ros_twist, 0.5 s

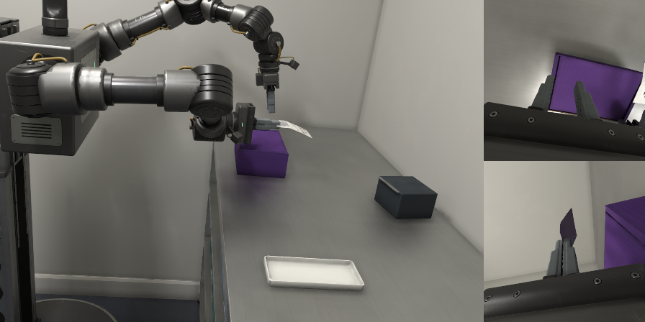R 664 18 157, 99 11 0, 0 0 -100, 0. L 678 190 164, 17 -1 -99, -6 -100 0, 34. Base. Camera 383 -1336 543, 13 93 -35, 99 -10 11

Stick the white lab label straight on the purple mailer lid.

right_twist: {linear: {x: -0.138, y: 0.134, z: -0.003}, angular: {x: 0.00, y: 0.00, z: -0.09}}
right_gripper: {position: 0.000}
left_twist: {linear: {x: 0.000, y: 0.000, z: 0.000}, angular: {x: 0.00, y: 0.00, z: 0.00}}
left_gripper: {position: 0.034}
cmd_vel: {linear: {x: 0.000, y: 0.000}, angular: {z: 0.000}}
